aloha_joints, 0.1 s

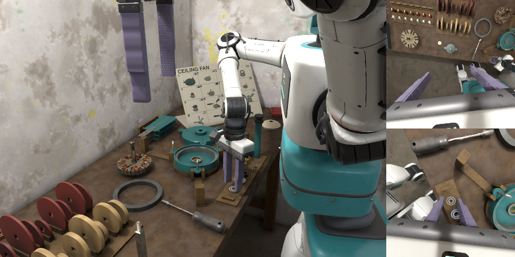R joints 94 38 -123 137 -111 67 -122, 267 -146 43, 0 0 -100, 70 -72 0, 42. L joints -18 140 53 91 -40 107 -139, 362 251 492, 0 0 -100, 0 -100 0, 128. Torso joints 373. Base. Camera 204 715 626, 19 -89 -41, -98 -20 -3
[-0.321, 2.450, 0.932, 1.584, -0.696, 1.863, -2.428, 1.00, 1.648, 0.659, -2.154, 2.385, -1.940, 1.163, -2.125, 0.33, 0.373, 0.000, 0.000, 0.000]

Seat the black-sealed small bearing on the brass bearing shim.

[-0.321, 2.450, 0.932, 1.584, -0.696, 1.863, -2.428, 1.00, 1.610, 0.647, -2.175, 2.362, -1.994, 1.157, -2.104, 0.33, 0.373, 0.000, 0.000, 0.000]
